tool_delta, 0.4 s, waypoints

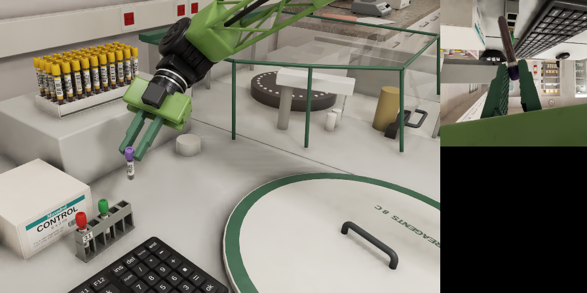R -142 336 573, -38 61 -70, 93 22 -31, 16. Camera 479, 2 47 88, 100 -4 0

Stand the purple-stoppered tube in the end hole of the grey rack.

R492495518513479527484
